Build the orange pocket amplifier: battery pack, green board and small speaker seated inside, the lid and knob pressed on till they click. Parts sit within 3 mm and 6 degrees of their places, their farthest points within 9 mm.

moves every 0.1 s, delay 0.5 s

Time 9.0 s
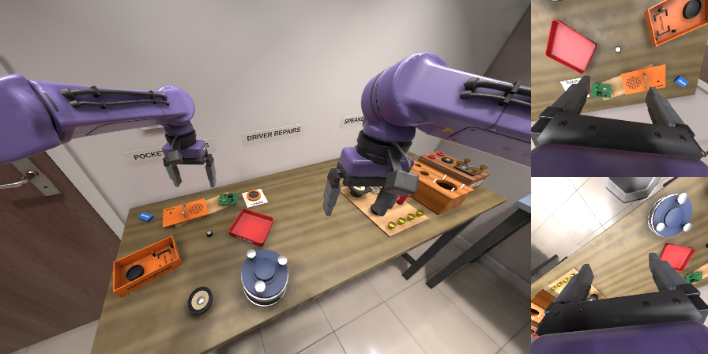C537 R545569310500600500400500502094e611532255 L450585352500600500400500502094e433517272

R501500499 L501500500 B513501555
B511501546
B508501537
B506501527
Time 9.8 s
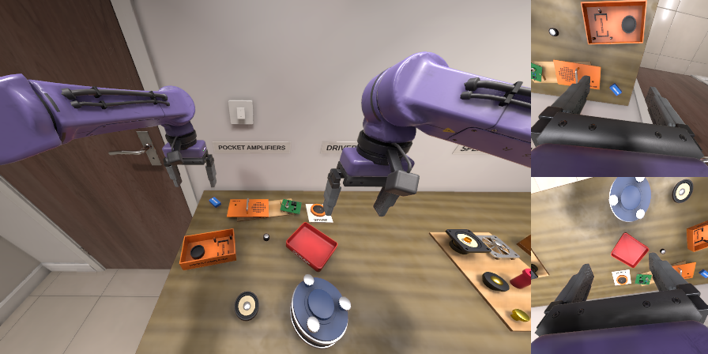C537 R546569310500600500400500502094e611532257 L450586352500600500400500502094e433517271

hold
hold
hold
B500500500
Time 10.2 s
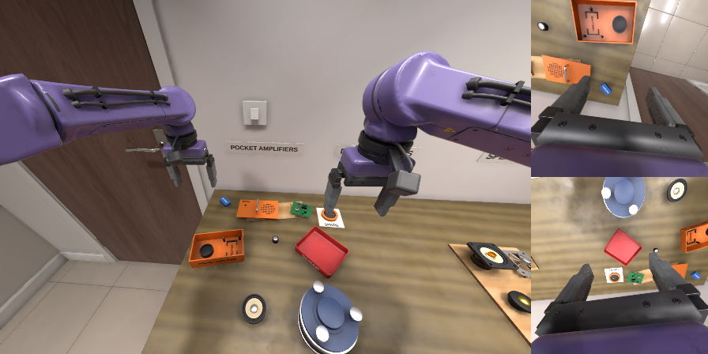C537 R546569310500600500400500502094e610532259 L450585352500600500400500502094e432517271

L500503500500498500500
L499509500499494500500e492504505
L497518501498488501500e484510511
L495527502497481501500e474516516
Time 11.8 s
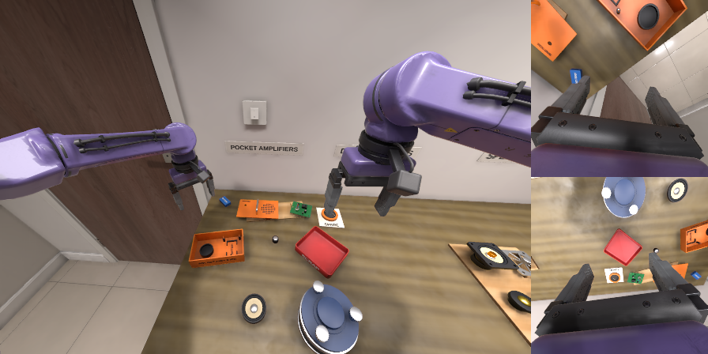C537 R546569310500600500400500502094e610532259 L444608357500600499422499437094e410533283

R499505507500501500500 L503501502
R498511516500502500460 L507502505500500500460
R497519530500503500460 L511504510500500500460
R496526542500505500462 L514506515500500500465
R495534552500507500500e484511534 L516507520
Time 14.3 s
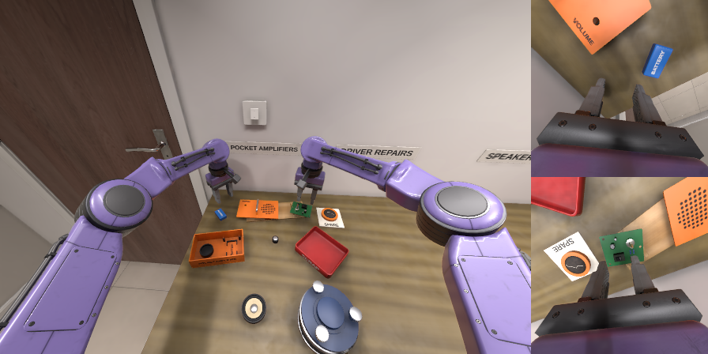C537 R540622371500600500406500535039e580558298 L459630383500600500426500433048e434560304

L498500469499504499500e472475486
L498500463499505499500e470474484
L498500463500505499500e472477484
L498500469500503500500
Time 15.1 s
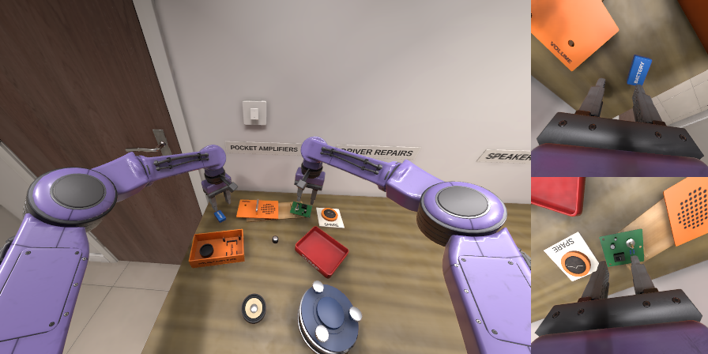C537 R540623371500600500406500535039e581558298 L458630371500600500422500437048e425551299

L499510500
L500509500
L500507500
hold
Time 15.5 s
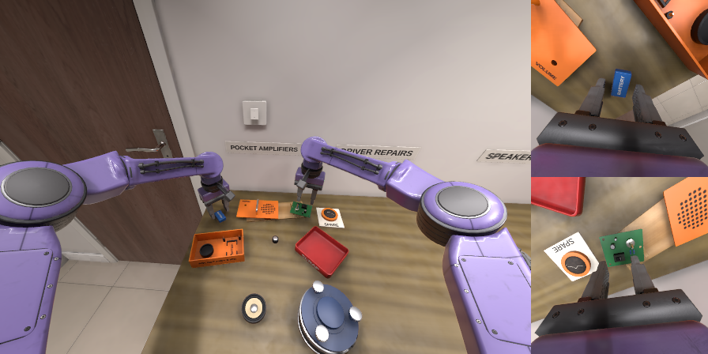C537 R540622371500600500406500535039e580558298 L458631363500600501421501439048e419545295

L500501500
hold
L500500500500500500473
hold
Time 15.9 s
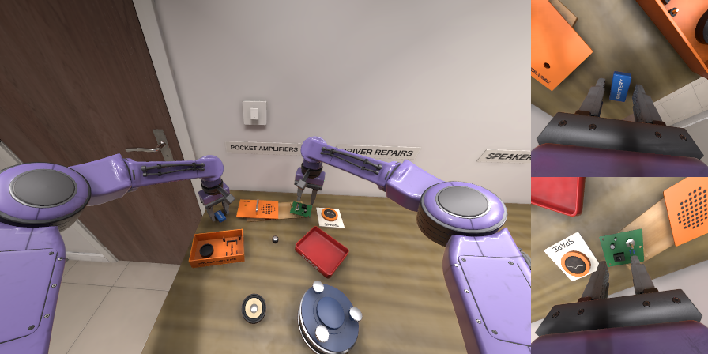C537 R540622371500600500406500535039e580558298 L457634363500600500421500439048e419546296

hold
hold
hold
L500500500500500500492
hold
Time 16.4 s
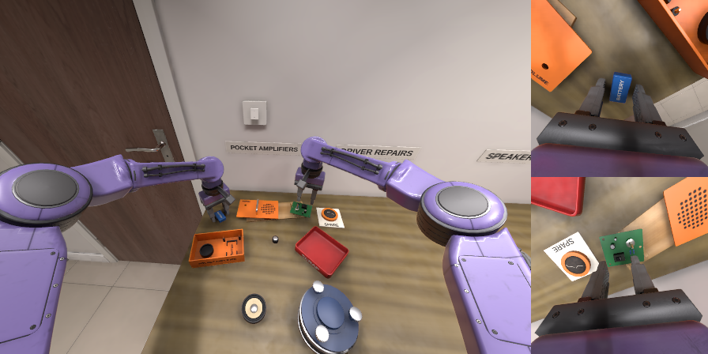C537 R540622371500600500406500535039e580558298 L457635363500600500421500439040e420547296

hold
L500494500
L500488500
L500478500
L501472499500502500500
L501470498500512500500e494493494
L501473497500525500500
L502475495500537500500
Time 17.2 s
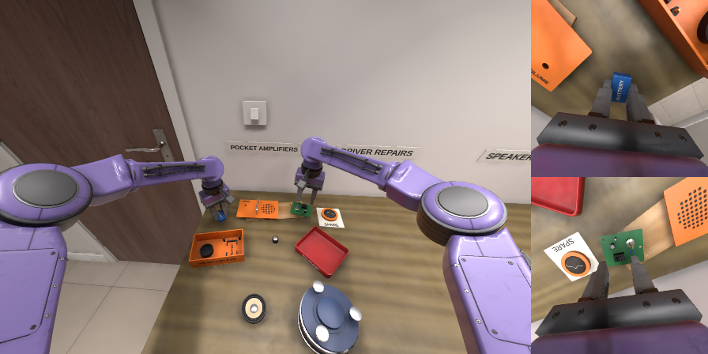C537 R540623371500600500406500535039e581558298 L457634363500600500421500439028e420547296

L504477492500545500500
L506479488500549500500e486501495
L508482485500551500500e485503496
L508486483500552500500e484505496
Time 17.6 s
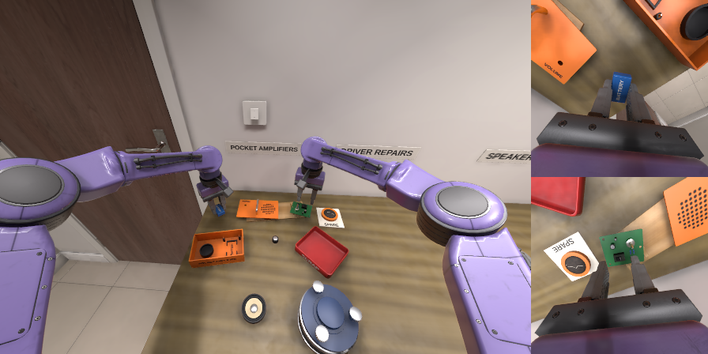C537 R540622371500600500406500535039e580558298 L458625363500600500416500446028e419543294

L508490482500552500500e486505497
L509493482499551500500e487507497
L509494482500551500500e488507498
L509496482500551500500e488509499
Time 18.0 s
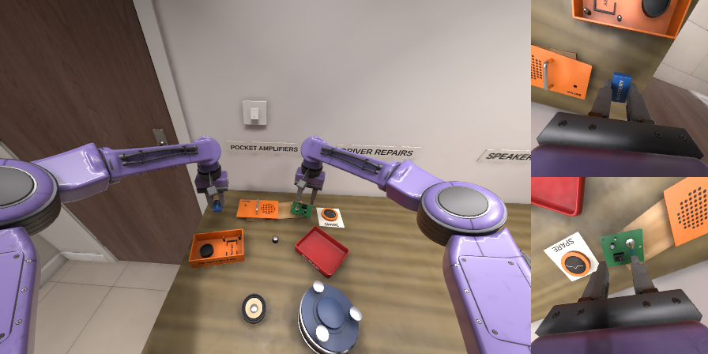C537 R540622371500600500406500535039e580558298 L459617360500600500400500497028e415543292

L509497482500552500500e488510499
L509499481500552500500e489512500
L509499482500552500500e490512500
L509500481500551500500e491512501
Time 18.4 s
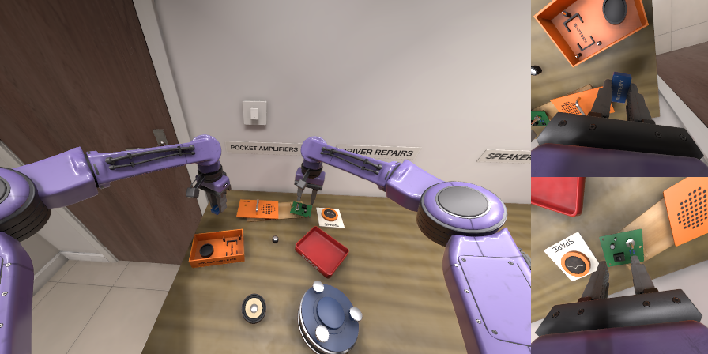C537 R540622371500600500406500535039e581558298 L462613354500600500418500557028e409544290

L509500482500551501500e492512501
L509502481500551500500e492513501
L509503481500552500500e494513502
L509504480499552500500e494514502
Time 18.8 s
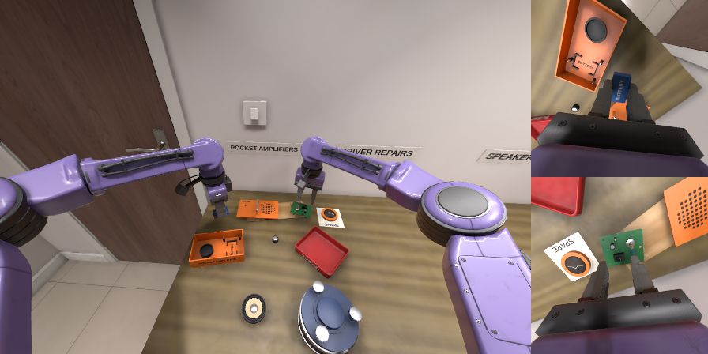C537 R540623371500600500406500535039e581558298 L465612347500600500467500595028e405548290

L510505480499552500500e495516503
L510509480500551500500
L510512481500550500500
L508515484500546500500
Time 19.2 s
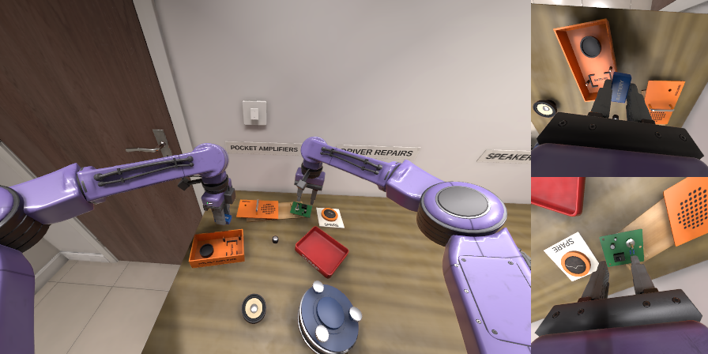C537 R540623371500600500406500535039e580558298 L468613341500600500529500596028e402552290

L506517487500539500500
L504517491500528500500e497518503
L503516495500518499500
L501511498500509500500
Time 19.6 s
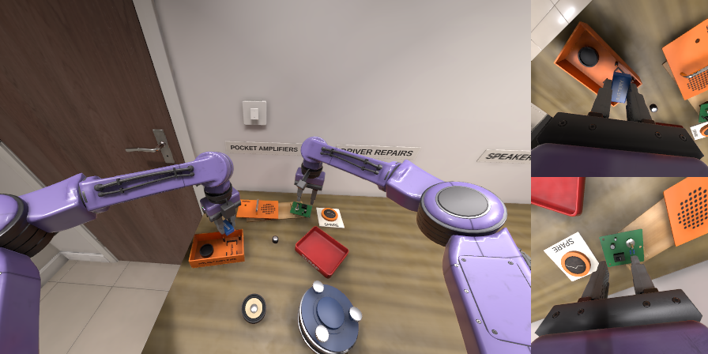C537 R540623371500600500406500535039e580558298 L472615334500600500580500560028e400558291

L500505499500504500500
hold
hold
hold
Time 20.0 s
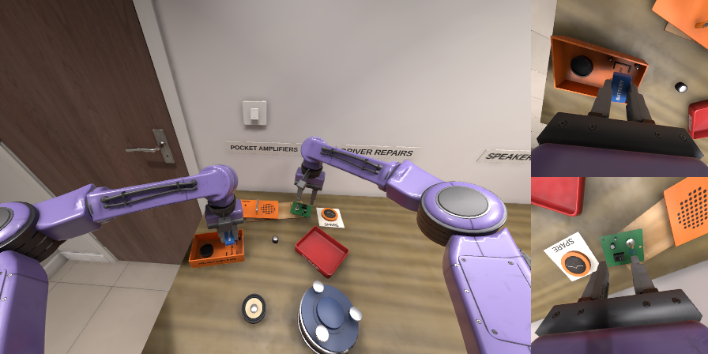C537 R540623371500600500406500535039e580558298 L474621330500600500598500519028e399563292

R500501499 L500503500499500497500
R500503499 L501507500497501494500
R500505499 L501512499496501492500
R500506499 L501516499496500492500
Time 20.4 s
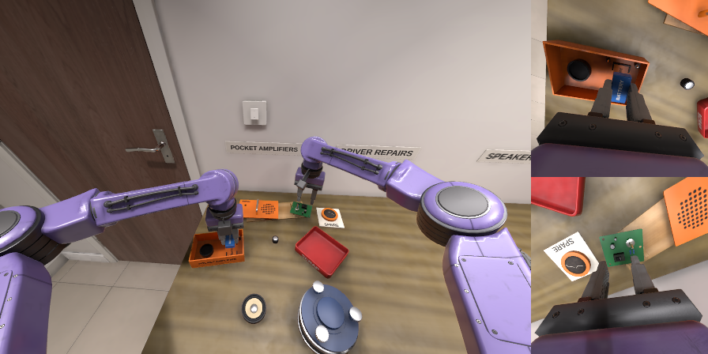C537 R540623371500600500406500535039e580558298 L474623329500600500599500513028e398566293

R500507500 L500517500497500492500
R500508500 L500516500497500494500
R500508500 L499512500498500496500
R500508499 L500508500
R500508499 L500504502
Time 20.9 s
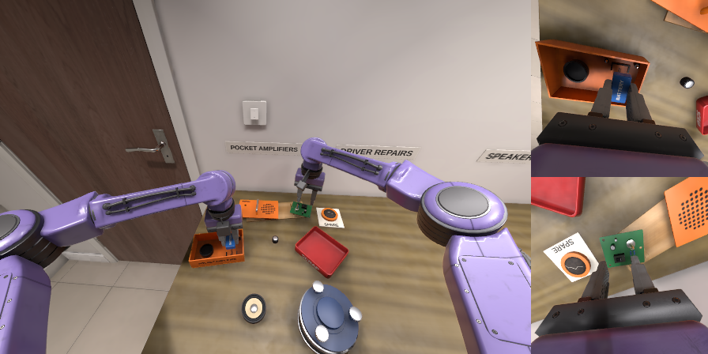C537 R540623371500600500406500535039e581559298 L474625329505600497599495513028e397568292

R500508499 L500502503501500500500
R500508500 L499501502505500501500
R500507500 L499501500509500501500
R500506500 L498501499
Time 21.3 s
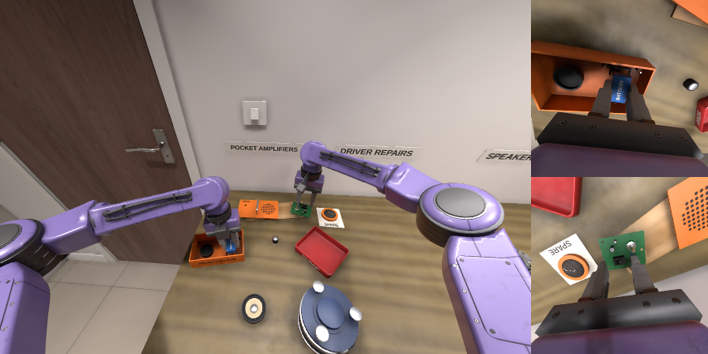C537 R540626371500600500406500535039e581560298 L474631329513599493598488513028e394573291

R500504500 L498501498504499502500
R500503500 L499503499500499507500
R500502500 L501506500499500512500e519495514
L501505501498500512500
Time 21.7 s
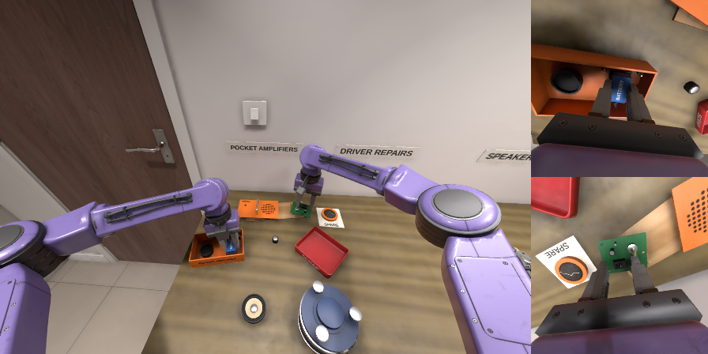C537 R540629371500600500406500535039e581560299 L474632330513599495598488513028e394573291

L501503500
R500500500 L500501500500500502500
L499501499
hold
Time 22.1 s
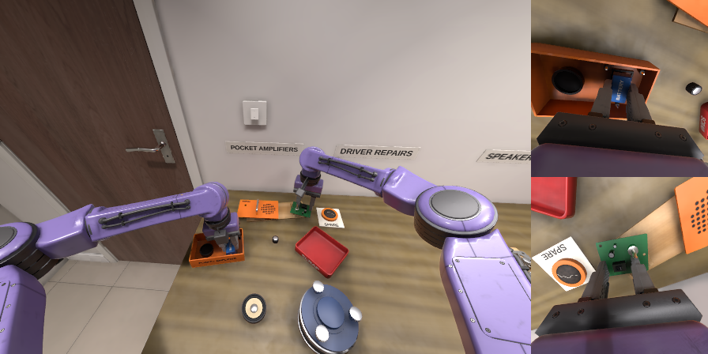C537 R540631371500600500406500535039e581561299 L473633329510599501599490513028e394573290

R500500500500500500475 L499501500500500500510
L500501500500500500508
hold
hold
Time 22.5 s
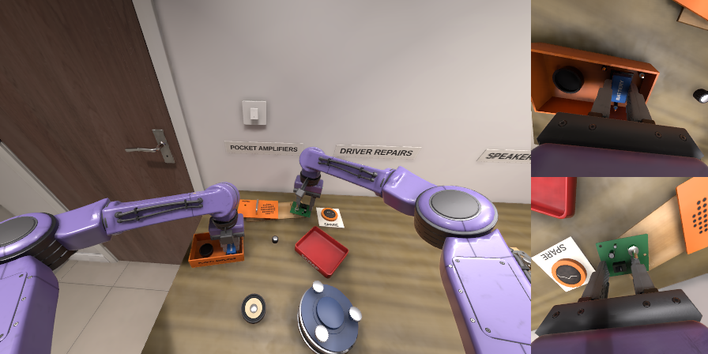C537 R540631371500600500406500535039e581561299 L474634330500600500599500513028e398571294

L500499500500500500497
R500500500500500500492
R500499500 L500499500500500500496
R500495500 L500495500500500500490
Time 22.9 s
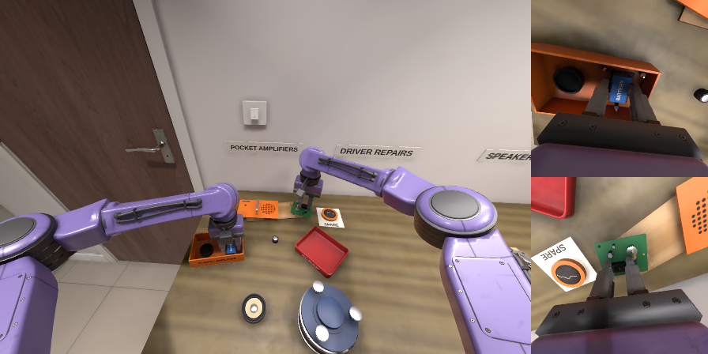C537 R540631371500600500406500535020e581561299 L473634330500600500599500513036e398572293

R500488500 L500489500500500501503
R500479500 L500479500
R499472499500499500500e501491497 L501472499
R495469496500494500500 L502469496500496500500
R488470493500487500500 L503470493500492500540e501483497
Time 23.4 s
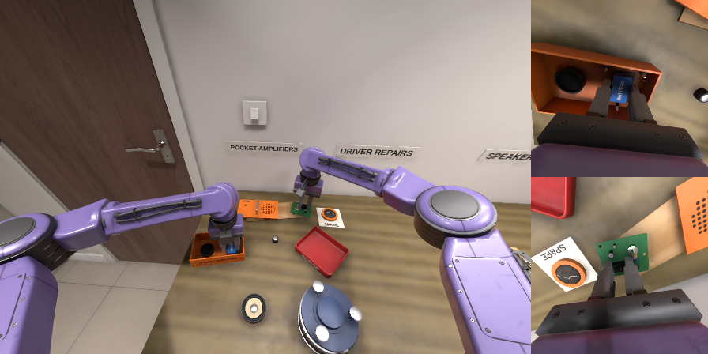C537 R540631371500600500406500535020e581561299 L473634330501600500599499513028e398571293

R475474485500478500500 L507473485500487500540e500483496
R462479478500470500500 L511476476500483500519
R452484472500463500500 L516481467500478500500
R448490469499457500500e487498502 L519486461500474500500
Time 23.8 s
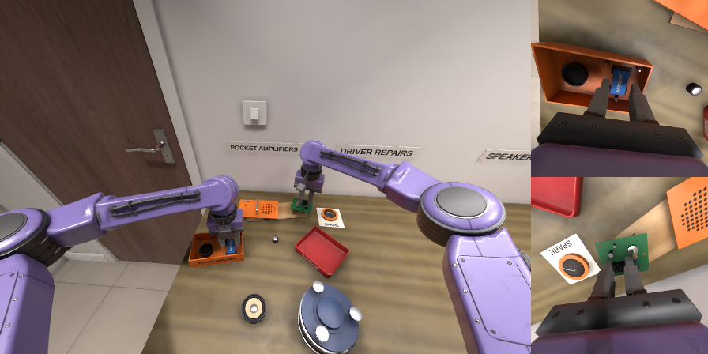C537 R540624371500600500406500534020e581559298 L474627329500600500599500513035e398568293

R446494469499454500500e485502503 L520492459499472500500
R446497469499452501500e483506505 L521496458499470499500
R446499469500450501500e480507506 L521500457499470500500
R446500468500449500500e477508506 L521502457500470500500
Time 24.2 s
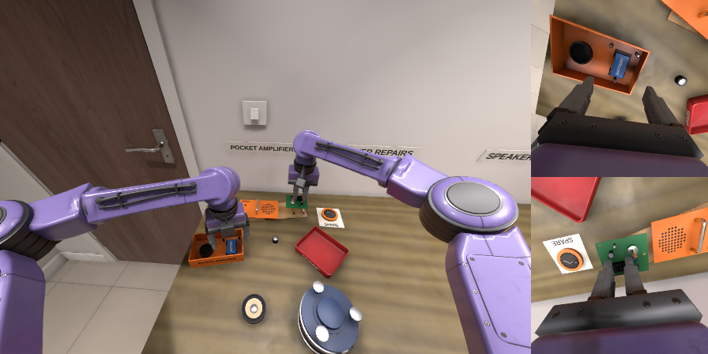C537 R530615365500600500400500507020e580555297 L476617324500600501596500529083e399562292

R445500468500448500500e473510506 L521506458500471500500
R443502467500448500500e469511505 L520510460500473500500
R440505466500448501500e465514504 L517514466499478499500
R440510465500450501500e461516503 L513518472499482499500
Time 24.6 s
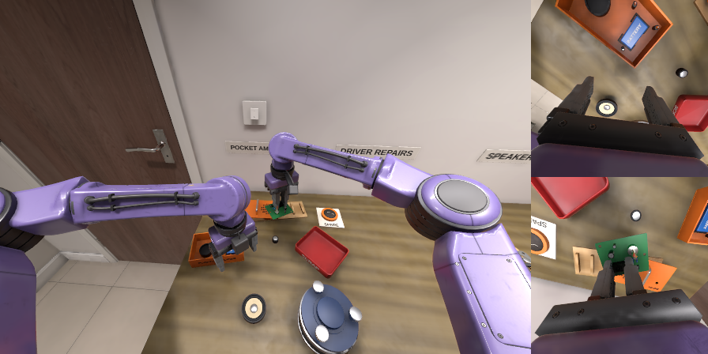C537 R511613355500600500412500452020e574554298 L483614309500600500580500560083e401553290

R446516468500457501500e464519502 L509520480499486499500
R456521474500467500500e468520501 L506520487500489500500
R471524483500479500500 L504517493
R485522491500489501500 L502513497
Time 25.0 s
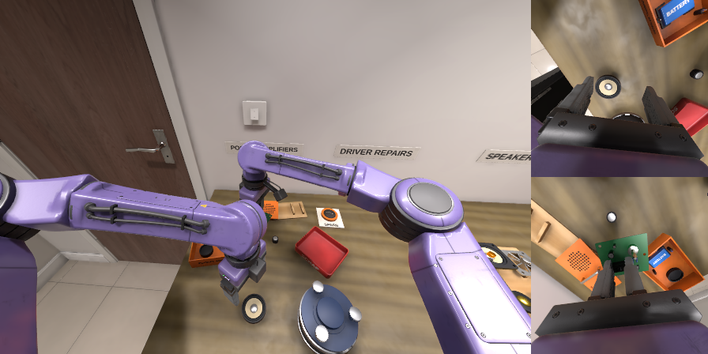C537 R491613343500600500458500409020e565558301 L491617295499600501555500584083e408545290

R494514497 L501508499
hold
hold
hold
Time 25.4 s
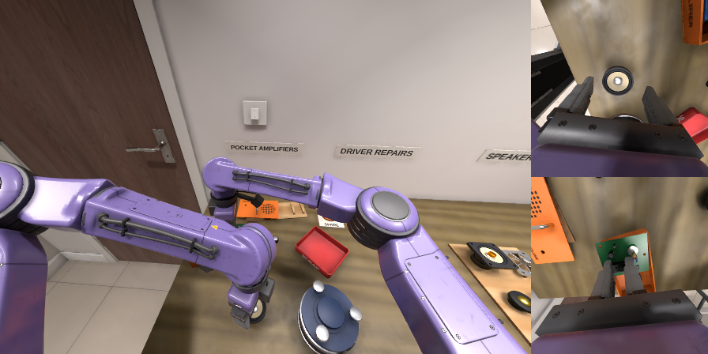C537 R473619333500600499507499400020e552564301 L494624288500600500540500592083e414543292

R500501500
R500502501500501499500 L500502500
R500504501 L500504500
R500505501500501499500 L500506500
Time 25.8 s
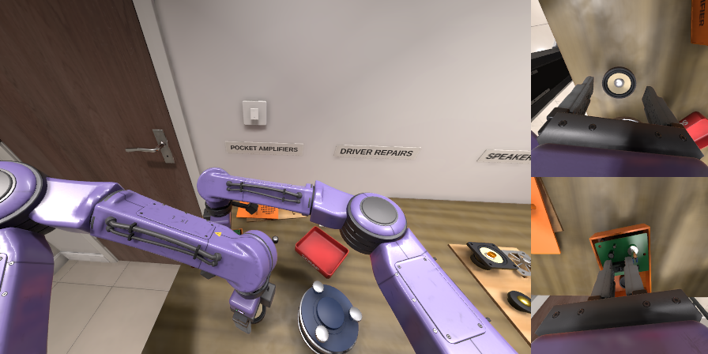C537 R471623331499600500513500401020e549568302 L494627287500600500539500592083e415544293

R500506501 L500506500
R500506501 L500506500e499506503
R500506500 L500506500
R500506500 L500506500
R500506500 L500506500
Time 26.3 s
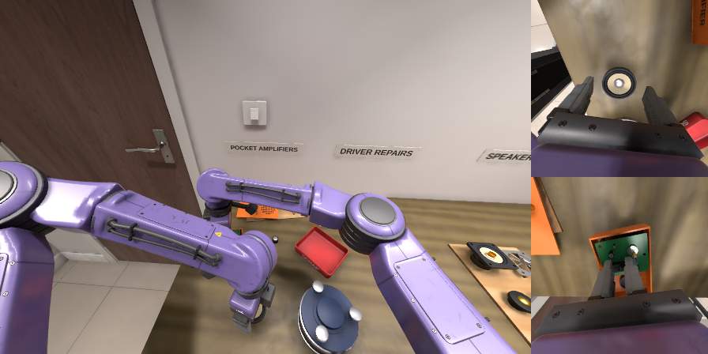C537 R470624332500600500512500401020e549568301 L494627287500600500539500592083e415544293

R500506500 L500506500
R500506500 L500505500
R500506500 L500504500
R500506500
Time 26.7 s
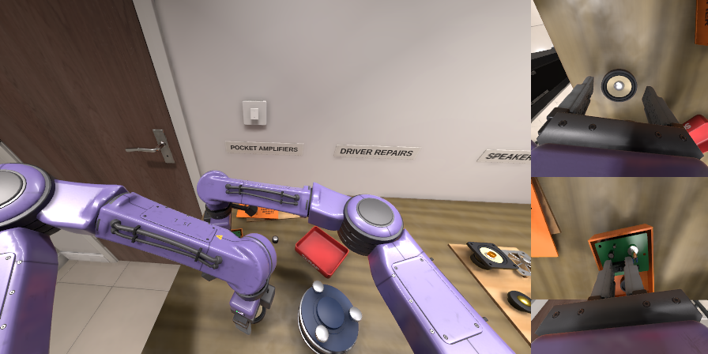C537 R470626332500600499512499401020e548569302 L494629287500600500539500592083e415546294

hold
hold
hold
R500501500500500500510 L500500500500499500470
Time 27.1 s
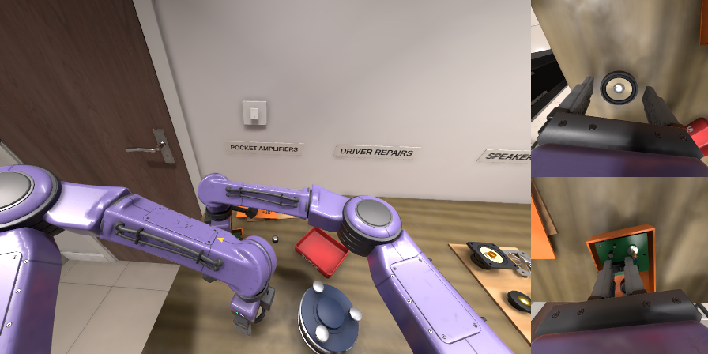C537 R470628332500600500512499401020e548570302 L494631287500600500539500592083e416547295

R500501500500500500506
hold
hold
R500499500 L500499500
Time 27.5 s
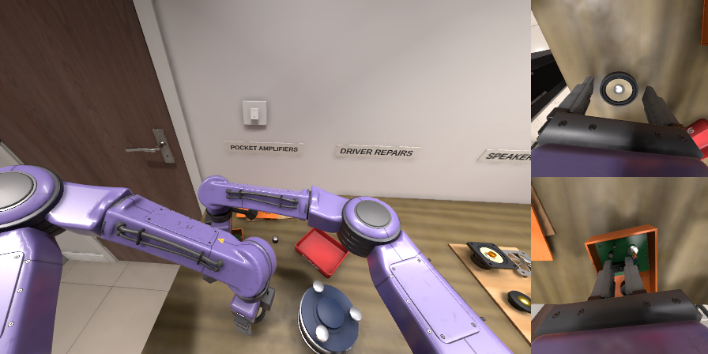C537 R470630332500600500512500401020e548570302 L494632287500600500539500592083e416547295

R500495500 L500494500500501500492
R500489500 L500488500
R500479499e500491499 L500479500
R502470499e500487499 L500473499
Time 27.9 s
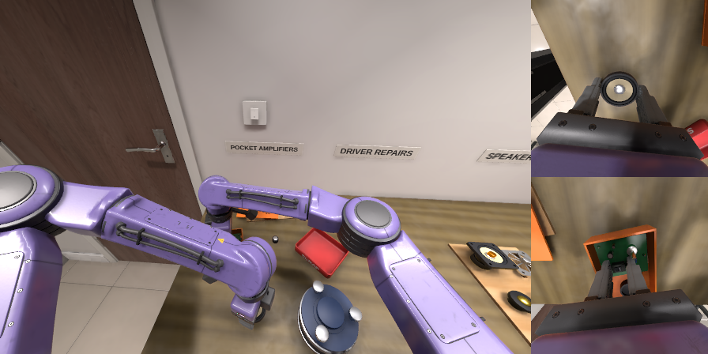C537 R470630332500600500512500401026e548570302 L494632287500600500538500592059e416547295

R508462499500502500500e508481498 L500477499
R517457498500504500514e517476498 L500485500500499500500
R537459496500506500500e537475499 L500490501
R555466494500508500500e555477498 L500488501500498500500
R571477493500509500500e571482494 L498484502500497500500
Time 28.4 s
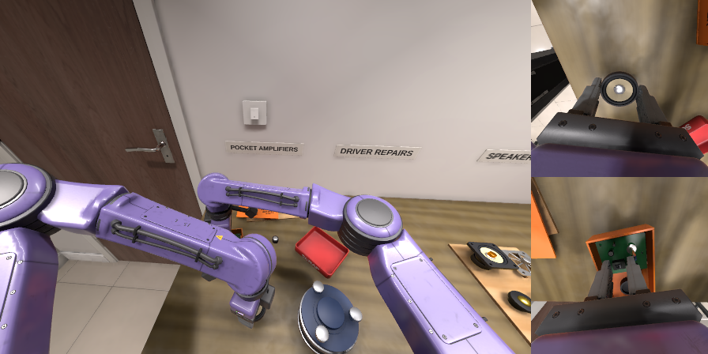C537 R470627332500600500512500401026e549569301 L494628287500600500539500592059e415545293

R577487491500510500500e575488489 L496479504500496500500
R579495491499510500500e575494484 L490475511500494500500
R578499491499510499500e571499479 L483473517500493500500
R571501492499508499500e562503477 L475475525500490500500
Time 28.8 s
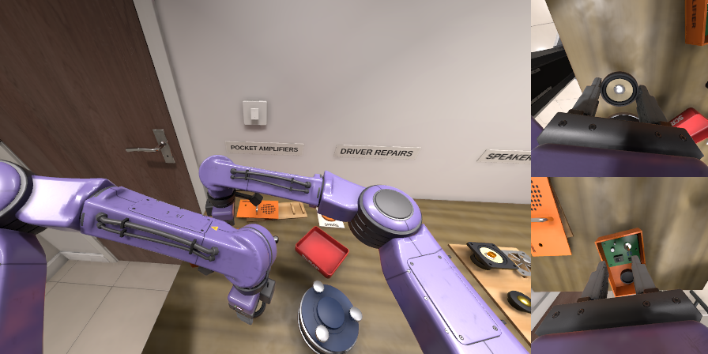C537 R476613331500600500508500400040e555561301 L494622287500600500538500592059e414542291

R562501492499507499500 L469480530499489501500
R547501494 L463486535500487501500
R534501496 L460492539500486501500e472512486
R519501498499501499500 L457497541500484500500
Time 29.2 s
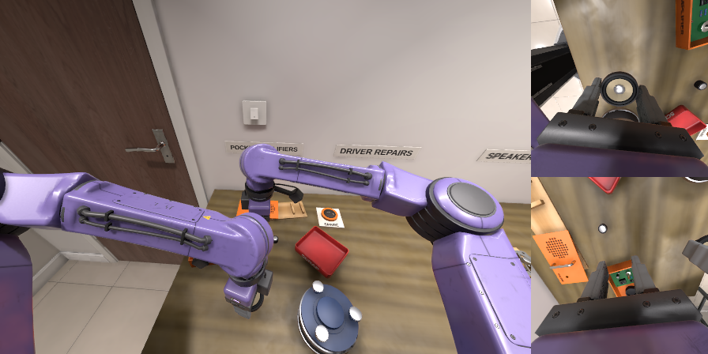C537 R501606328499600501496501400040e580556298 L492615289500600500534500594059e410540288

L456501543500484500500
L455505543500484501500
L457509542501485501500
L462516537500487501500
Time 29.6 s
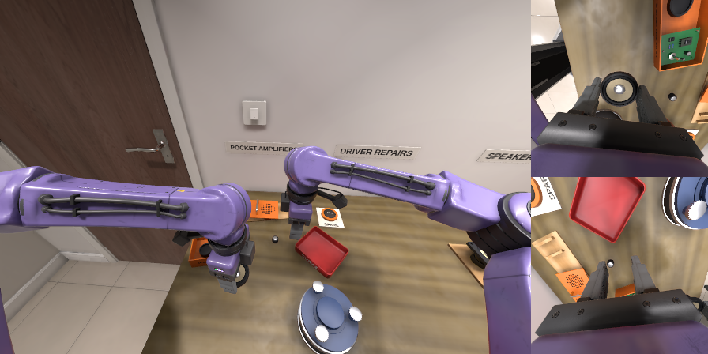C537 R523606326499600501488501401040e599557289 L482608299500600500522500598059e401540282

L468522532500489501500e488518500
L477526523500492501500
L485526514501494501500
L493522507
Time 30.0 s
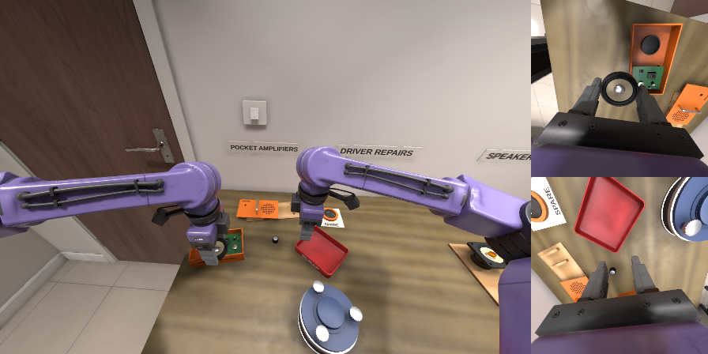C537 R528606325500600500487500401040e603557287 L468607314501600500503500600059e392545278

R501500499 L497516502
hold
hold
hold
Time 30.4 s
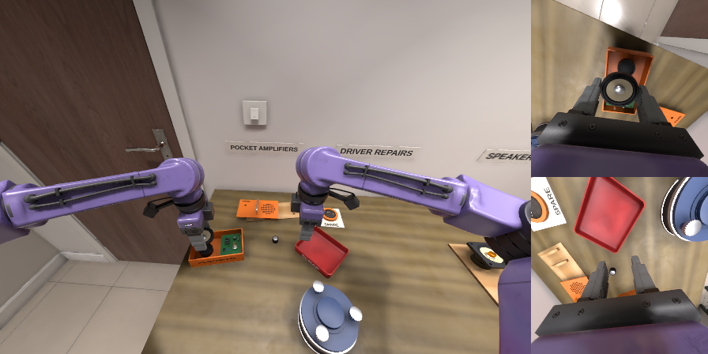C537 R528607325500600500487500401040e603557287 L456614325500600499489501599059e388551277

L500500500
hold
hold
L500503501
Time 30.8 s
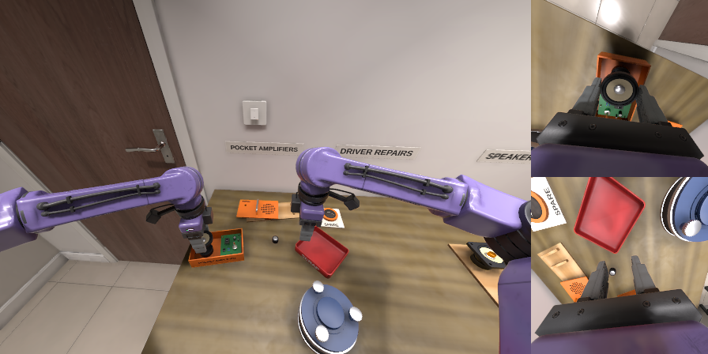C537 R528607325500600500487500401040e603558287 L454620327500600500486500599059e387553278

L499506501500500499500
L499510501
L500511501
L500512500
L500512500
L500512499
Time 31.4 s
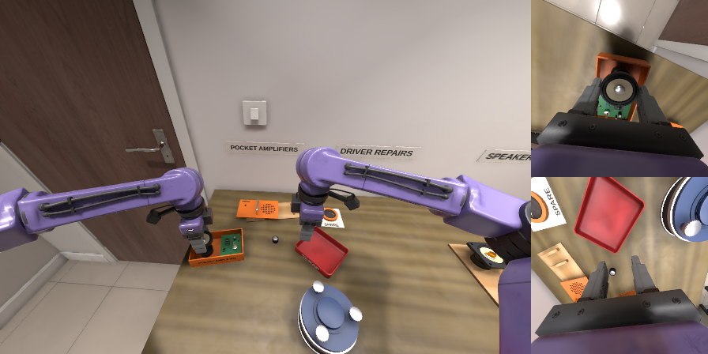C537 R529607325500600500487500401040e603558287 L454621327500600500486500599059e387553278

L500511500
L500508500
L500505500
L500503500
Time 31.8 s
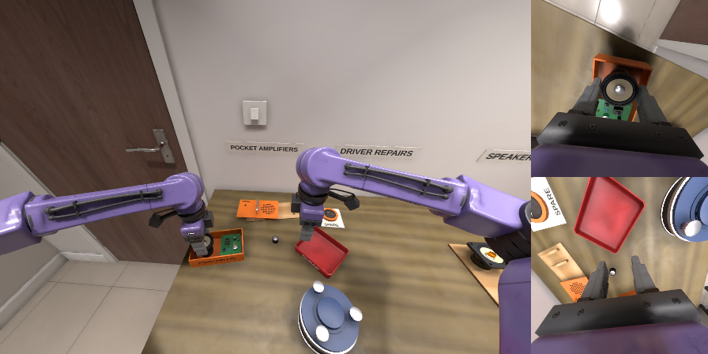C537 R529607325500600500487500401040e603558287 L454625328500600500486500599059e387555279

hold
L500500500
hold
hold
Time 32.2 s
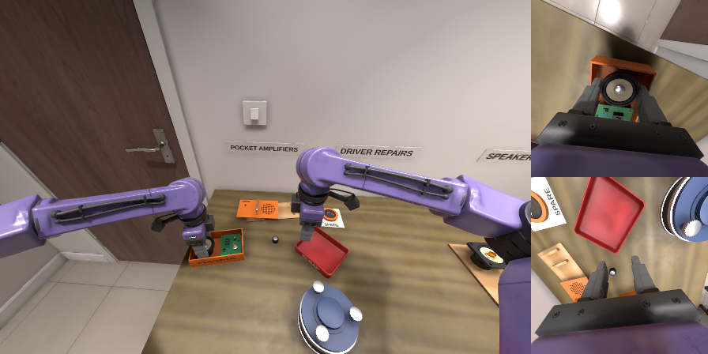C537 R529607325500600500487500401040e603558287 L454629328500600500486500599059e387556279

L500500500500500500510
L500500500500500500505
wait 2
L500497500
L500492499
